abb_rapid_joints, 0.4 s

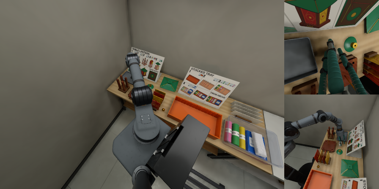R joints 39 -4 79 57 -45 58 9, 503 -460 44, -23 -29 -93, -59 -71 37, 46. Torso joints 860. Camera -13 116 882, 37 -42 -83, -75 -67 0
MoveAbsJ [39.1,-4.0,78.8,56.7,-44.8,58.1,9.2], vmax, fine, tool0;
g_MoveTo 46.3;
Set_torso [860.2];

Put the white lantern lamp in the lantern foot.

MoveAbsJ [39.2,-4.1,74.4,60.4,-44.8,58.8,8.8], vmax, fine, tool0;
g_MoveTo 39.0;
